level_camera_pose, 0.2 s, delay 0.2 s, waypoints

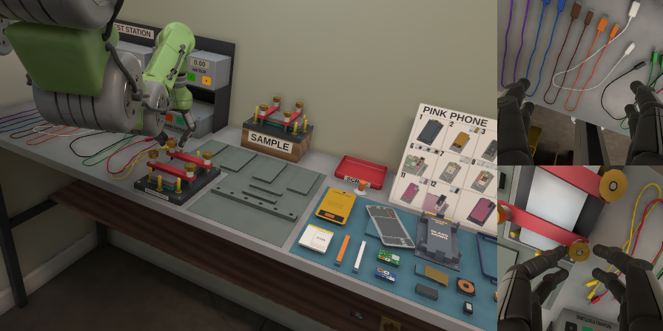R -157 418 905, 0 100 0, -100 0 -1, 33, tips 18 -24 147, 18 25 147, -18 24 147, -18 -25 147. L -529 352 1074, 0 100 0, 100 0 -5, 126, tips 18 74 147, 18 -74 147, -18 -74 147, -18 74 147. Base. Camera 498, 5 46 88, 99 -11 0
R461604476500600500400500499033t500500500i500500500m500500500r500500500 L368588518500600500600500495126t500500500i500500500m500500500r500500500 B500500500

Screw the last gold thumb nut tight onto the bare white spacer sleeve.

R457604474500600500442500418034m500499499
